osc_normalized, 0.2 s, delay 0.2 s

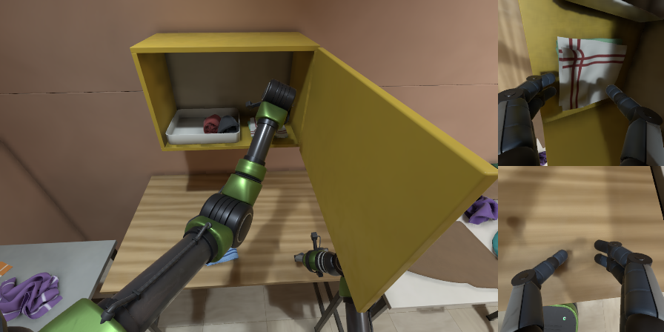R 555 -161 819, 61 0 -80, 18 -97 14, 39, tips 0 -29 146, 12 28 147, -12 27 147. L 848 32 1191, 45 8 -89, 88 15 45, 75, tips 0 47 145, 12 -46 147, -12 -46 147. Base. Head 7 39. Camera 120 10 1575, 77 10 -63, 13 -99 0

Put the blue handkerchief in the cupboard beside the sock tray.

[0.000, 0.000, 0.000, 0.000, 0.000, 0.000, 0.38, 0.000, 0.000, 0.000, 0.000, 0.000, 0.000, 0.000, 0.000, 0.000, -0.121, -0.014, 0.022, 0.004, -0.032, 0.001, -0.20, 0.000, 0.000, 0.000, 0.000, 0.000, 0.000, 0.000, 0.000, 0.000, 0.000, 0.000, 0.000, 0.000, 0.000]
